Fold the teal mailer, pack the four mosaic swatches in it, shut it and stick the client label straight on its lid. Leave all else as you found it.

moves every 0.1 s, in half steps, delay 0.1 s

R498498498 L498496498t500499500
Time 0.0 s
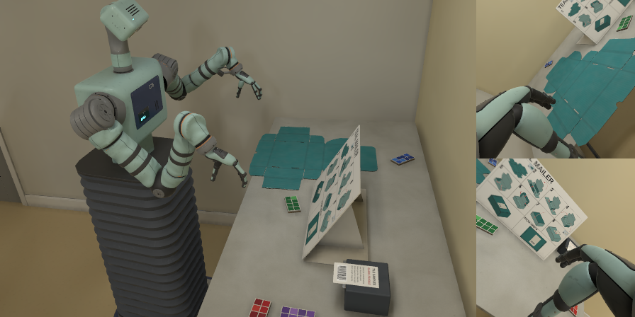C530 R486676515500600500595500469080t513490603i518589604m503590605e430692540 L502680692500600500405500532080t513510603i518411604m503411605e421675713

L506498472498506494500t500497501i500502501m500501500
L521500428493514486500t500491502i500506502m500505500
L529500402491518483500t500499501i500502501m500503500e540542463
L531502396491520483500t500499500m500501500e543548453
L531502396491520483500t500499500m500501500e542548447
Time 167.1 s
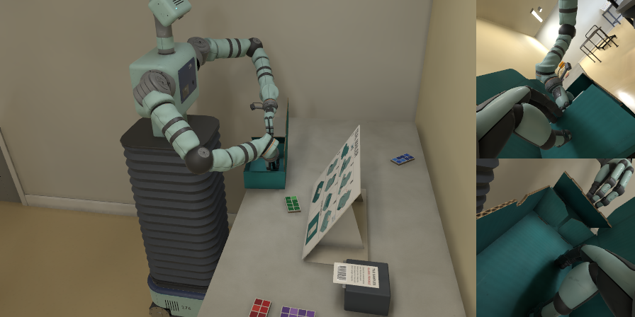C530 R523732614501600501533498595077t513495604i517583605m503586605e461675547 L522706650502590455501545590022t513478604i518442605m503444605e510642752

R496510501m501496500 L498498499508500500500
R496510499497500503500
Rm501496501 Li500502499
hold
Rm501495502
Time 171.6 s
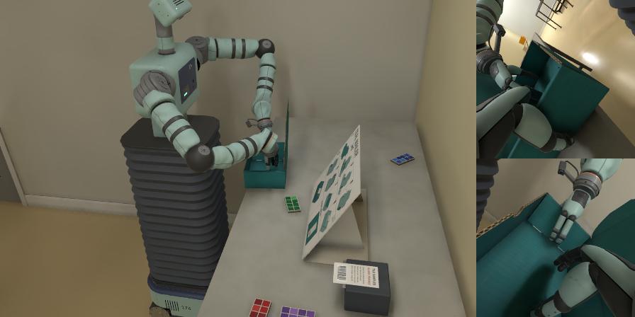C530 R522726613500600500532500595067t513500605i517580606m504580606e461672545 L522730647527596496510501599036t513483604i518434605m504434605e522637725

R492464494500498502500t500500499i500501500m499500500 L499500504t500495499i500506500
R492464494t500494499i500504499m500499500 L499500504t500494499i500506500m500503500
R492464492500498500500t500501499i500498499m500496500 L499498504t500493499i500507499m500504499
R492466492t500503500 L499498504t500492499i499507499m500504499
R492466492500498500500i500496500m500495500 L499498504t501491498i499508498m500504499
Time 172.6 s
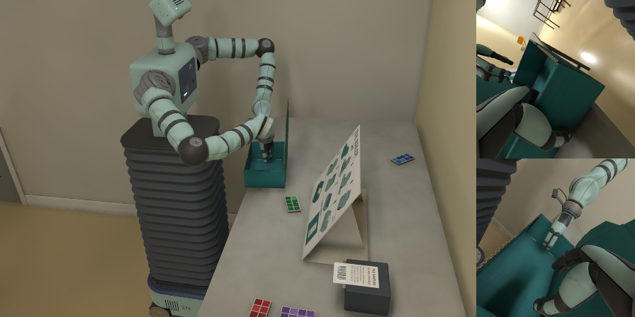C530 R518708606505600499526500596052t513507605i517572606m503572605e459661536 L522730649528596497511501599024t513477604i518440605m504441605e522636725

R477502417492480465500i500496500m500495500 Lt502484496i500513497m500506499
R482526440494484475500t500503500i500495500m500495500 Lt502482494i499514496m500507498
R491546471497492486500t500506500i500495500m500495500
R498552490t500504500i500495500m500495500 Lt502480493i499514496m500507498
R500550500t500506500i500494500m500495500
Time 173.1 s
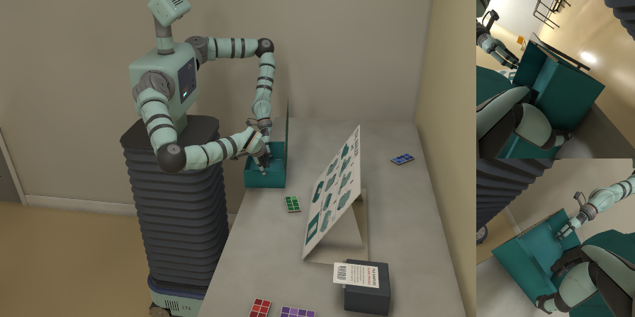C530 R515714590527596497514500599039t513512605i517565606m503564605e443662528 L522730649528596497511500599022t513477604i517441605m504442605e522636725

R500544502i500494500m500495500 Lt502479493i500515496m500508498
R499538502t500507500i500494500m500495500 Lt502478492i500516495
R496538501i500494500m500495500 Lt502476491i500517495m500509497
R496532501t500505500i500495500m500495500
R498516500t500506500m500496500 L498498500t502478491i499516494m500509497
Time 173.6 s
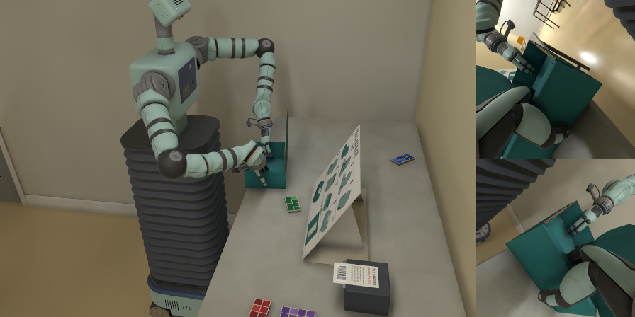C530 R515727591527596496514500599023t513520605i517556606m504556605e442669532 L522730649528596497511500599013t513471603i518446604m503446604e522636725

R499502502t500504499i500497499m500499499
Rt500501500i500499500m500499500 Lt502484493i499514495m500507498
Rt500501500
Rt499501500 Lt502483493m501507498
Lt502481492i498514494m501508497
Rt500501500 L497498505
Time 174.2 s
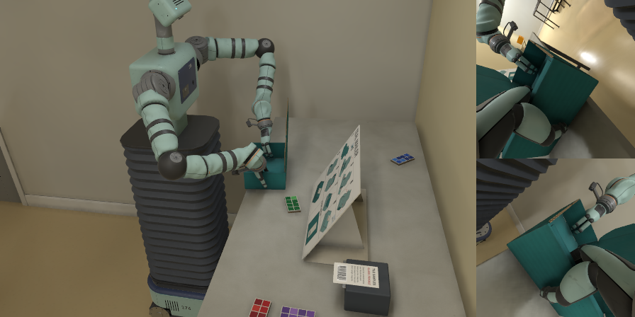C530 R515728591527596496514500599016t513524605i517553606m504553605e442670532 L522730649528596497511500599004t513467602i518450604m503450604e522636725

R497496503t500501500
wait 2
Rt500501500i500498500m500499500
Rt500502500 Lt502485494i501513495
Rt500506498i500496498m500498499 Lt502487495i501511496m500507497
Rt500503500i501496500m500497500 Lt502488496i501510497m500506498
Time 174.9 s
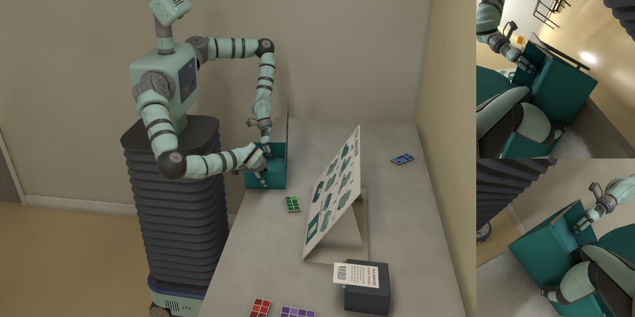C530 R515728591527596496514500599013t513526605i517552606m504553605e441670532 L522731649528596497511500599004t513467603i516450604m504450604e522636725

Rt500503499i500497499m500499499 Lt502489496i500509497
Rt501508497i500494498m500498499
Rt502514495i499491496m500496498 Lt501489496i499508497
R507496504t501514495 L509498504497502497500t501490496
R519496510500502500500 L527496508496504493500
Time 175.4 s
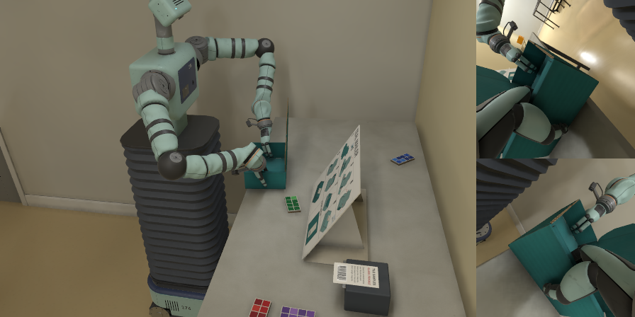C530 R515728591527596496514500599006t513530603i518548604m504550604e441670532 L522730649528596497511500599004t513468603i518451604m503450604e522636725

R526498515500506500500i500492497 L542496513495506487500
R533498517500506498500i500491497 L550494513494508483500t501490497i500507498
R537496518500506498500 L553494515494508481500
R535496519500508500500 L553496516494508481500t501489496
R533496517498508500500 L552496513492508481500t501488496i500507497m501506497
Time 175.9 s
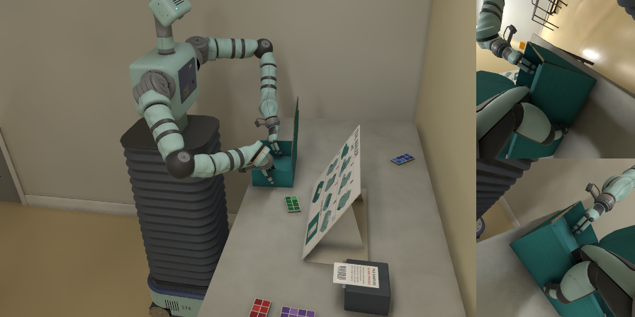C530 R523728594527596495518500598005t513531603i518548605m503549604e448672536 L534730652539592490517503599005t513469604i517451605m503451604e520639731

R532498515498506499500 L550494511492506481500
R521500512500504498500 L533498511495504487500
R509500504 L513504505
L504506501
L500508500t497487495i499506498
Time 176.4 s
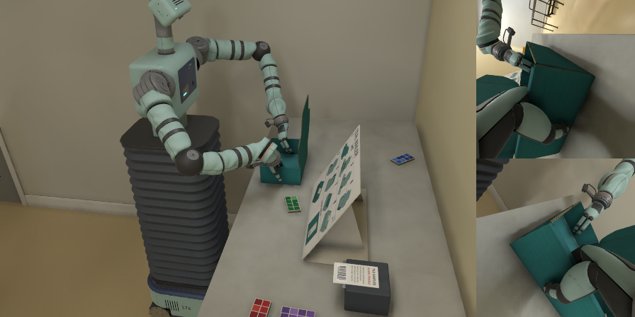C530 R530728597527596494523500597005t513531603i518548605m503549604e454673540 L545729654548587485522505597005t516469604i518452604m504451604e518642736

L499508502
L499508502499502494500
hold
hold
L500498502500500500500
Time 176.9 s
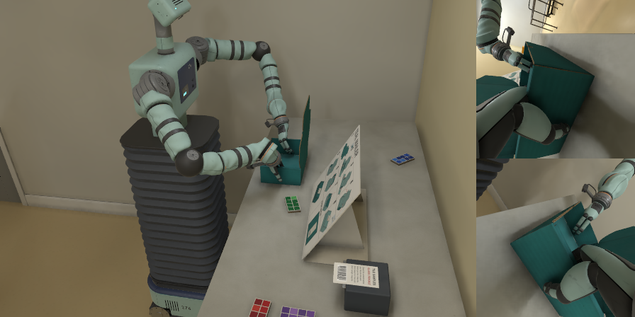C530 R530728597527596494523500597005t513532603i518548605m503549604e454673540 L545730654547587485522505597005t515469604i518452604m504451604e518642735

hold
hold
L496498501
hold
L498496500500500500500
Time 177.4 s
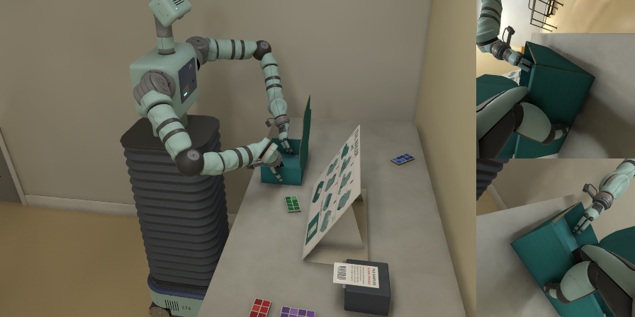C530 R530728597527596494523500597005t513532603i518549605m503549604e454673540 L545730655546588486522504598005t514469604i518452604m504451604e519641735

L498498500
Lt497488496i500506498m500507497
hold
hold
L498496500500500500500
hold
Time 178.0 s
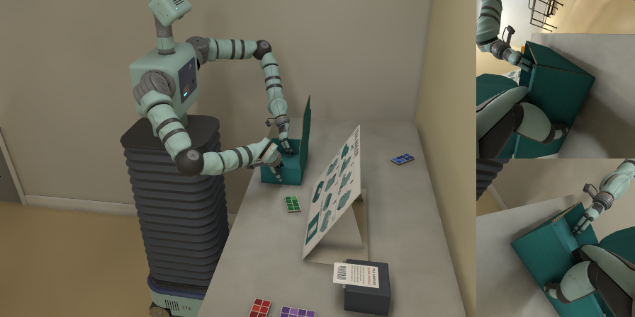C530 R530728597527596494523500597005t513532603i518549605m503549604e454673540 L545730654545588486522504598005t514469604i518452605m504451604e519641734

L498498500
hold
Rt501510497 Lt498490496i500505498m500506497
Rt500504499i500496499m500499500 Lt499496499i500502500m500503499
Rt500499500i500501500m500501500 Lt500501500i500499500m500499500
Ri500501500m500501500 Lt500501500i500499500
Rt500498500i500502500m500502500 Lt500502500i500498500m500498500
Rt500498500i500502500m500502500 Lt500502500i500498500m500498500
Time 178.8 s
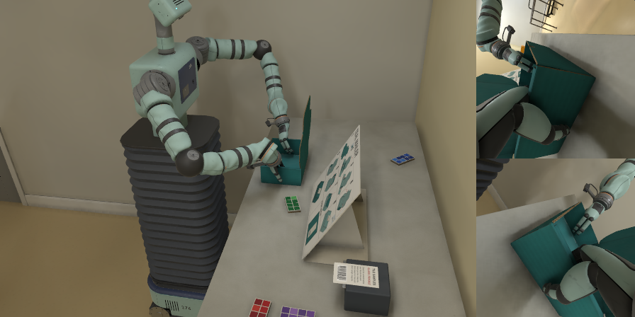C530 R530728597527596493523500597008t513530604i518550605m503551604e454673540 L545730654545588487521504598008t514471604i518450605m504450604e519640734

Rt500496500i500505500m500505500 Lt500505500i500496500m500495500
Rt500494500i500507499m500506500 Lt499507500i500494500m500494500
Rt500494501i500505500m500504501
Rt500495501
Lm499499501
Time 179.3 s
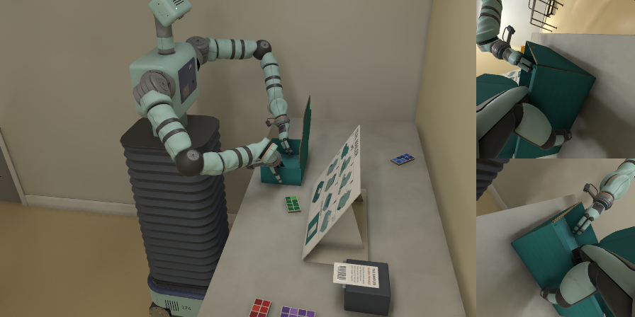C530 R530728597527596493523500597021t513523604i518557605m503557605e454673540 L545730654545588487521504598022t513478604i518444605m504443605e519640734

hold
hold
R498492500t500496500i500503500m500504500 L494490501501494498500t500505500i499495500m500496500
R498486500t500498500i500501500m500502500 L490480502503490495500t500503500i499497500m500498500
R498482500 L488470501503488495500t500503500i500497500m500498500
R496474501502500501500t500499500i500501500 L486462501503484497500m500499500
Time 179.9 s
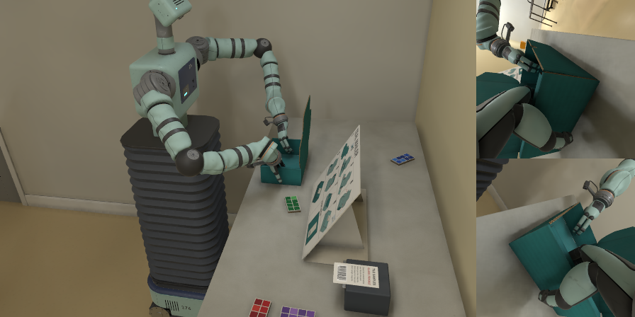C530 R530727597527596493523500597027t513519605i518559605m503560605e454672540 L544727655547588490516502599029t513481604i517440605m503440605e519638734

R492450502503504505500i500501500 L484450502501480504500
R488426501504510507500t500498500i500502500m500502500 L485438506498474511500t500503500i500498500m500497500
R483420498507514511500t500497500i500503500m500503500 L486436509498472517500i500498500
R480424492508518515500t500498500i500502500 L485438516497472521500i500498500
R479440482508526519500t500493500i500506500m500507500 L489444525496474526500t500506500i500494500m500495500
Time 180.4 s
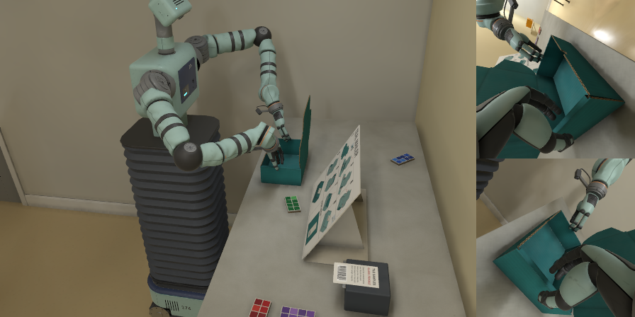C530 R527711597520598496532498595032t512517605i518562605m503561605e454664535 L540712657540592500494503600034t512484604i518438605m503437605e519625735

R480458476509530521500i500506500 L493454530496476528500m500495500
R486478485507520513500 L496472519498486517500
L497490507499496506500
hold
hold
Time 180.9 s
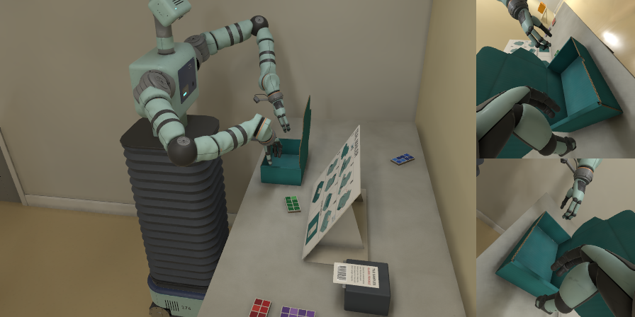C530 R523703593508600498547497588044t512511605i518568605m503568605e452657530 L538705661526597503479503598044t512489604i518432605m503432606e517614738

hold
hold
Le499508506
Le497530521
Le492550535
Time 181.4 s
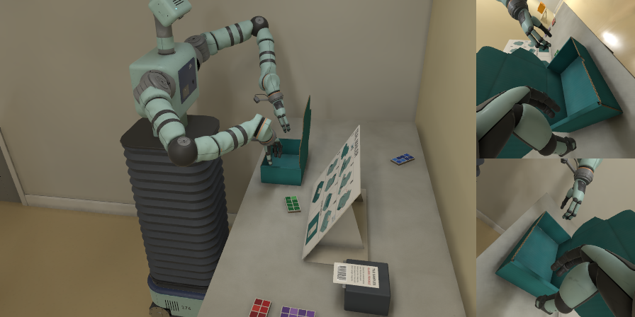C530 R523704593508600498547497588044t512511605i518568605m503568605e452657530 L538705661525597503479503598045t512489604i518432605m503432606e516615738

Le488562538
Le485566540
Le481576535
Le479580532
Le475582526
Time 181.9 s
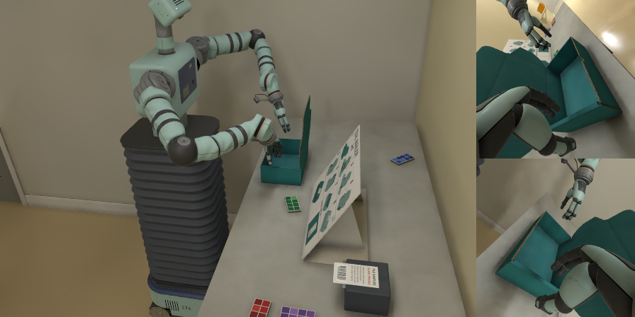C530 R524704593508600498547497588044t512511605i518568605m503568605e452657530 L538705661525597503479502598045t512489604i518432605m503432606e513632749

Le472590521
Le468596514
R498496500 Le464598504
L500496498e459604493
Le454608480
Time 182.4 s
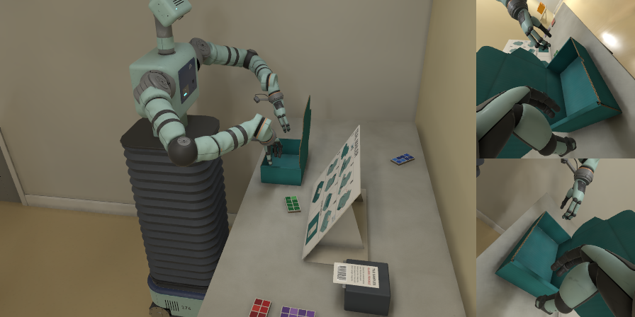C530 R524703593508600498547497588044t512511605i518568605m503568605e452657530 L538705661525597503480503598045t512490604i518432605m503432606e505656754

L498498500e452602470
Le468564477
hold
hold
hold
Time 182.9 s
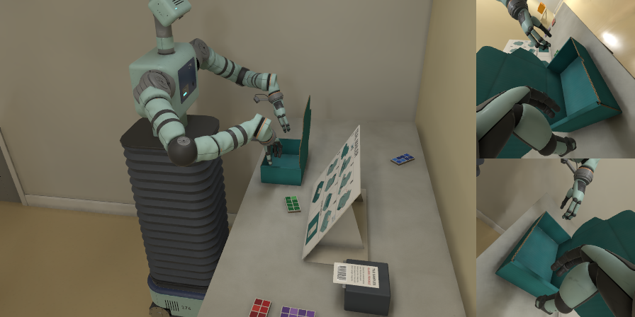C530 R523703593508600498547497588044t512511605i518568605m503568605e452657530 L538705662525597503479503598045t512490604i518432605m503432606e495676749

R475498465498526499500t500495500i500505500m500505500
R455498428498552499500t500498500i500502500m500502500
R461496419498558499500t500493500i500506500m500506500
R480498424496558499500t500492500i500508500m500508500
R516498435496558499500
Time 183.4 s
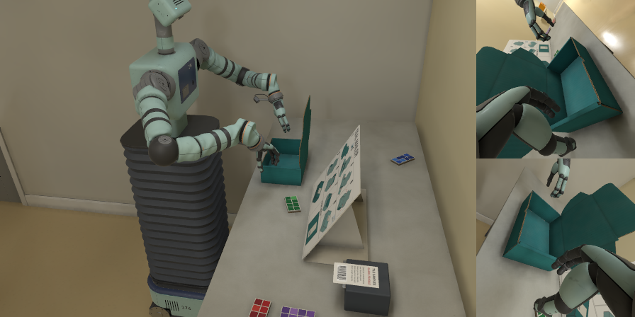C530 R517703578508599493576498565054t512506605i518573606m503573606e439652524 L538705661526597503479503598045t512490604i518432605m503432606e495676749

R549500446496558499500
R572502455496556499500
R577510462495552497500
R565530469495542497500
R546554479497532497500
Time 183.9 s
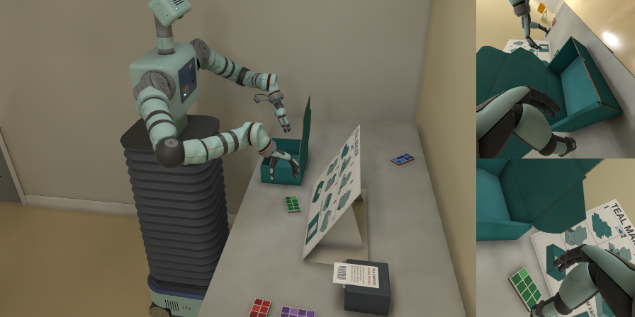C530 R532706564503599488598499519065t512501605i518579605m503578605e443656526 L539705661525597503479503598045t512490604i518432605m503432606e496676749

R524582488498518499500
R509594496498508499500
R502562501
R499520504
hold
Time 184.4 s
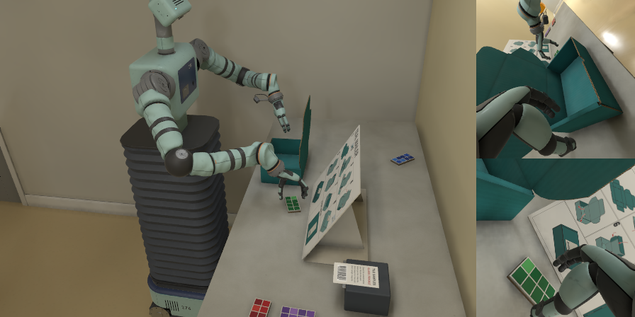C530 R537725561503599487600498506065t512500605i518579605m503578605e447668533 L538705661525597503479503598045t512490604i518432605m503432606e495676749

hold
R499514502
R500528502t501504500i500497500m500499500
R500530502t500502500i500498500m500498500
R499528502t500506500i500493500m500492500
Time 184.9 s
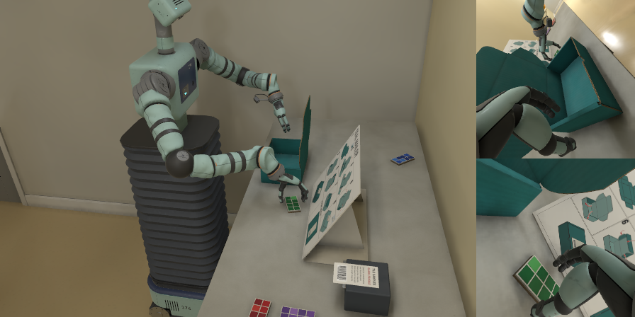C530 R538729562503599486600498507063t513502605i518577605m503578605e447670535 L538705661525597503479503598045t512490604i518432605m503432606e495676749

R499514502t500511500i500489500m500488500
Rt500511500i500489500m500488500
Rt501511500i500490500m500495500
Rt501508500i500495500m500495500 L500498500
R500502500t501501500i500499500m500498500
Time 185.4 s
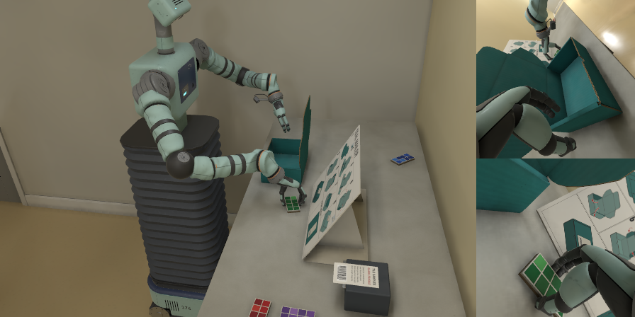C530 R537732562503599486600498507043t512510605i518566606m503566606e447672536 L538705661526597503479503598045t512490604i518432605m503432606e495676749

Rt501508499i500495499m500496499
Rt502515498i500492498m500495498
Rt502517497i499491498m500495498
Rt502518498i499490499m500493499
Rt502518497
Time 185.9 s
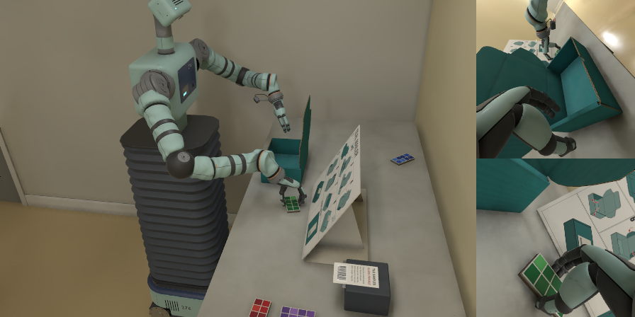C530 R538732562502599486600498507040t512511604i518564605m503564605e448672536 L538705661526597503479503598045t512490604i518432605m503432606e496676749

hold
hold
R498448500
R498396500
R496386501500498500500 L497496505
R486400503500496500500 L493496512498498500500
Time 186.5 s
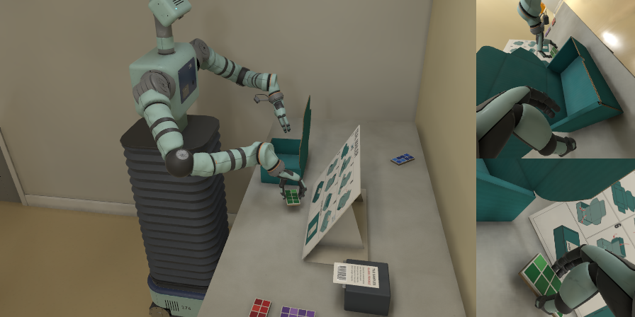C530 R538721562503599486600498507040t513511604i517564606m503564606e447668533 L539705661525597503479503598045t512490604i518432605m503432606e496676749

R465424508500488502500 L487494532499492504500
R444446515500480502500 L480494554498488509500
R421468522500470500500 L470494577497484513500
R407484532500460500500t500518497i500490498 L466492592495480515500
R423492551500456502500 L470492583497480513500e445470564
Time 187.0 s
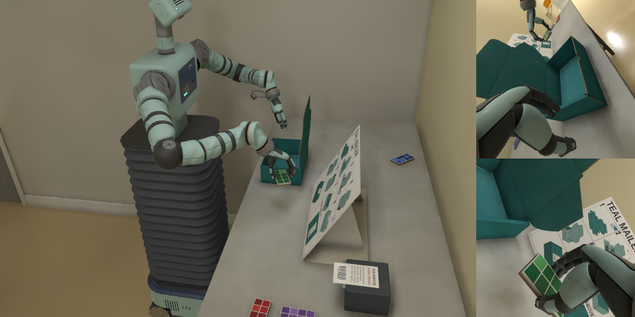C530 R526704565505599486598498522040t513511604i517564606m503564606e439656525 L534704673519598503471503596045t512490604i518432605m503432606e489672759

R455496570500454502500 L478494563498484511500
R494498588500454502500 L488498538498492509500
R526498605500454502500 L496498517
R543498613500454502500 L499498506
R545496617502454501500
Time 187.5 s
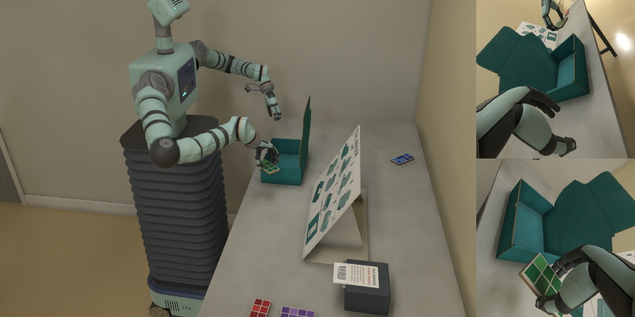C530 R518704586510599489580499561040t512511604i517564605m503564606e442657526 L529703687511599502460503592045t512490604i518432605m503432606e479666771

R546494619502454500500 L496496501500498500500
R545494617501454498500
R545496615502454500500
R544502611500456500500 L498498500
R539516598500462498500
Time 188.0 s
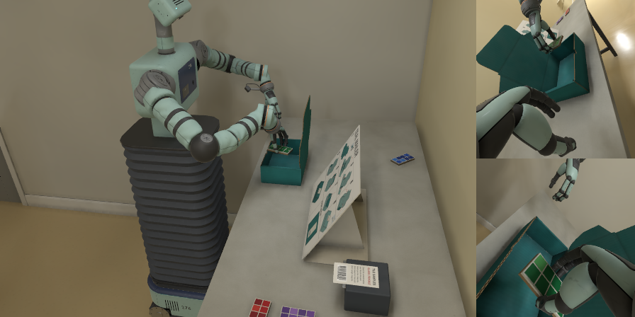C530 R532704618512599495546499589040t512511604i517564605m503564606e469662544 L529703688510599502459503591045t512490604i518432605m503432606e479665771

R533526581501468498500
R517518545502482500500
Rt500517498i500490498m501493498
R496496499501500498500t499515498i500492498m501494498
R497496497t499512499i500493499m500495498
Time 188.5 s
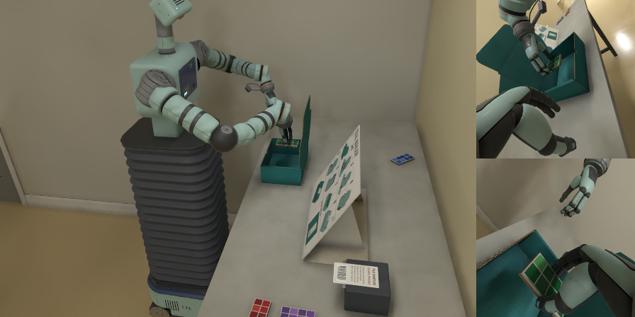C530 R540709636513599498524499597040t512511604i518564605m503564606e480664560 L529704688510599502459503591045t512490604i518432605m503432606e479666771

Ri500494499
Rt501513499
hold
R497498497
L497496497
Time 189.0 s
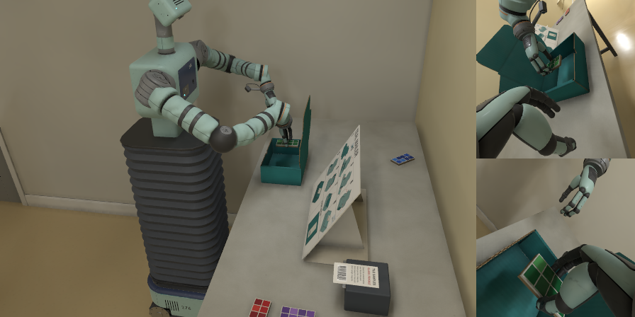C530 R540709635514599498524499597040t510511605i518563605m503564605e480664560 L529704688510599502459503591045t512490604i518432605m503432606e479666771

R497496497
hold
Rt502513498
hold
R498522499
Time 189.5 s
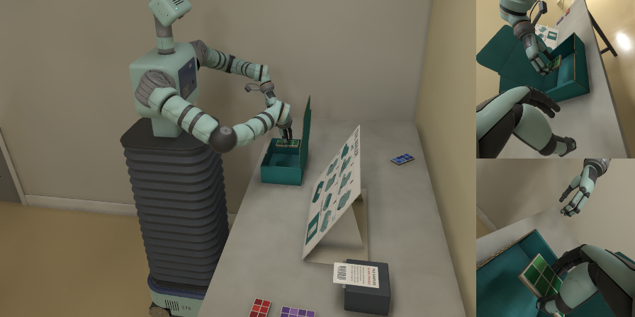C530 R540709635514599498524498597040t511511605i518564605m503564605e480664560 L529703688510599502459503591045t512490604i518432605m503432606e479666771

R498564499
R498586499
R498584499t501515498i500492499m500494499
R496564499t502516498i500491499
R496538499t502518497i499490498m501493498
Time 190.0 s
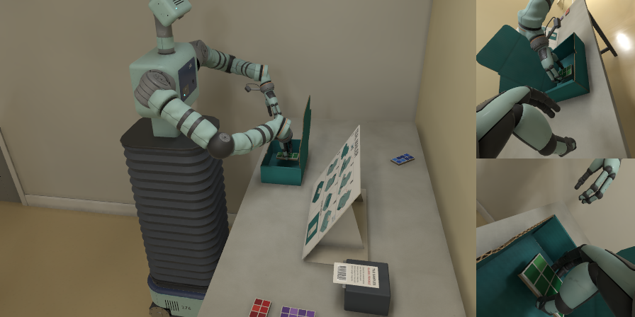C530 R540726635513599498524498597040t512511604i518564605m503564605e477673564 L529703688510599502459503591045t512490604i518432605m503432606e479666771

R498516499
R498506499t501515498i500492498m500494498
Rt500508500i500496500m500497500
Rt500501500i500500501m499500500
Rt500499500i500501500m500501500 L500498498
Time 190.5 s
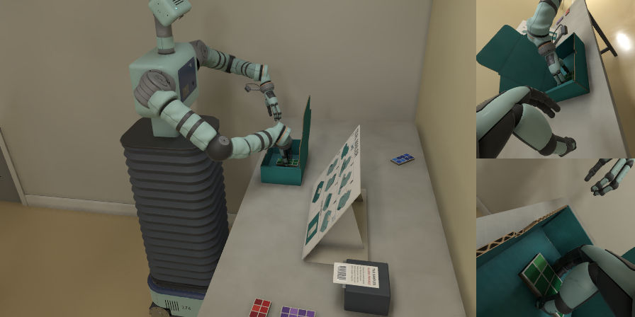C530 R540731635514599498524498597040t512511604i518564605m503564605e476675566 L529703688510599502459503591045t512490604i518432605m503432606e479666771

R498502499t500499500i500502500m500502500
Rt500499500i500503500m500503500
Rt500498500i500504500m500503500
Rt501493500i500511500m500508500
Ri500513500
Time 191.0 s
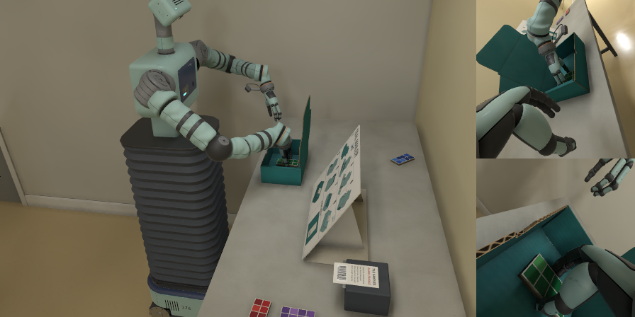C530 R539731635514599498524498597045t511508604i518564605m503567605e476675566 L529704688510599502459503591045t512490604i518432605m503432606e479666771

Rt502493500i500512500
Ri501508500
Ri500501500
Rt502496500i500496500
Ri500495500
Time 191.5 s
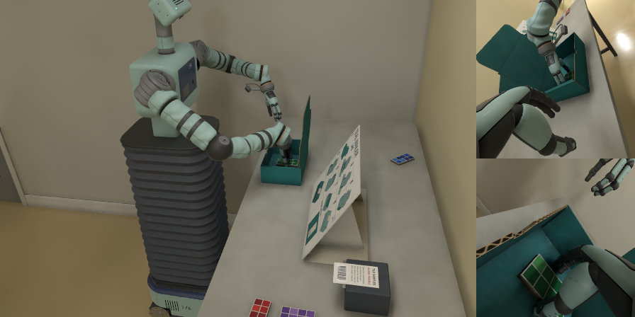C530 R540731635514599498524499597060t512503605i518578605m503574605e476675566 L529704688510599502459503591045t512490604i518432605m503432606e479666771

Rt502500500i500498500
Rt501503500i500498500m500499500
R497472497t501510500i500494500m500497499 L498496500
R497422497t501516499i500490500m500495499 L497496505500498500500
R494398491t500499500i500500501m500501500 L495498522500490500500t500501500i500499500m500499500
R486406485t500494500i500504500 L492498545499480502500
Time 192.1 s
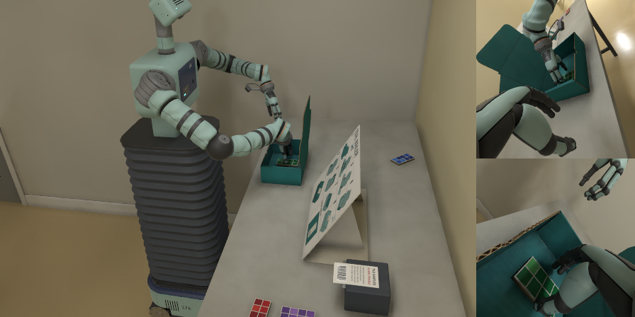C530 R540724635514599498524499597047t513511605i518570605m503571605e477672563 L529703688510599502458503591045t512490604i518432605m503432606e479665771

R480426476 L490498574497470505500t500504500i500496500m500496500
R478450468t500497500 L488496599497460505500e425454548
R475466461 L485498614497452507500t500504500i500496500m500496500e412446547
R471474453500502502500e472492459 L483500621496450507500t500504500i500497500m500497500e410444537
R467478444500510502500 L476498616497452507500t500504500i500496500m500496500e405456526
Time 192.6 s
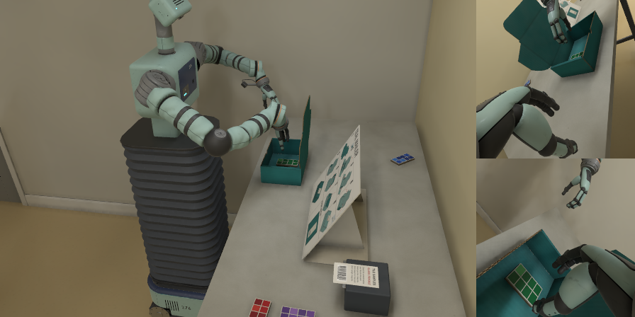C530 R535707628514599498524499597056t513505605i518574605m503573605e475663552 L527704711505600501432503573052t512493604i518428605m503428606e461654782

R460484431501518504500 L465500607499454506500
R452486415503526505500t500499500m500501500 L450500596501458504500t500502500
R442492400504536507500 L437500584502462501500i500499500
R438496391504542507500i500501500 L429500576502466500500t500502500i500498500m500498500
R437498385504546507500 L426502572502466500500i500499500e381508474
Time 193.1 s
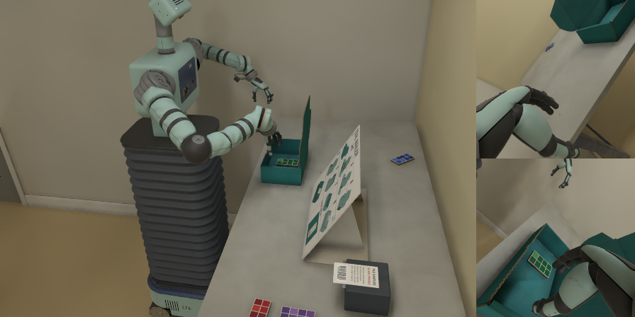C530 R523703607510599497544498590057t513504605i518574605m503574605e458659535 L516704739501600499408501539060t512497604i518424605m503424605e432647786

R437498385504548507500t500499500m500501500 L426502572502466501500i500499500e383534455
R437498385504546509500 L427502574502468501500e383552437
R438496385504546509500t500499500i500501500 L426502572500468502500t500501500i500498500m500499500e392556424
R439496385504548507500 L426502572500468502500e406558415
R453498412503536505500 L441504557500476502500e437544430
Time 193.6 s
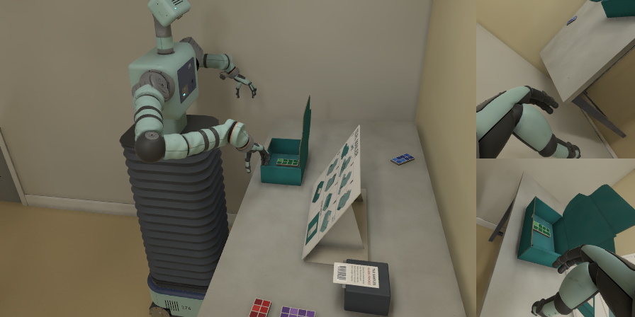C530 R506702575503600499578499562059t513504605i518575605m503575605e428645520 L496704759501600499400501510064t512499604i518422605m503422605e400655772

R479498462501516504500 L471502525502488501500
R498500492
hold
L504500501
hold
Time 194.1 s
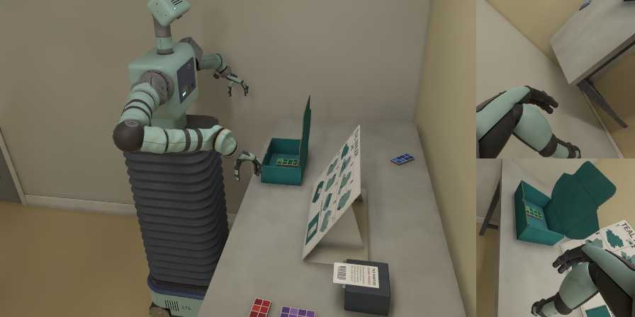C530 R499702564500600500588500548059t513503605i518575605m503575605e418637519 L488705766501600500400501498065t512499604i518421605m503422605e392661763

hold
B500501495
B501504487
B502507478
B503509469
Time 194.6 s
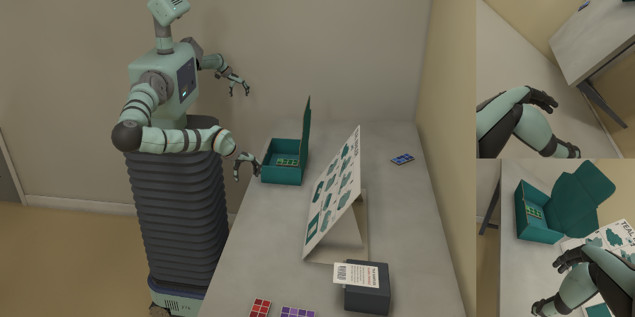C530 R497702563500600500588500547059t513503605i518575605m503575605e416637520 L490705766501600501400501500065t512499604i518421605m503422605e394661764

L504500505498500501500 B504512460
L503500503 B505514452
B505516444
B506518438
B506519433
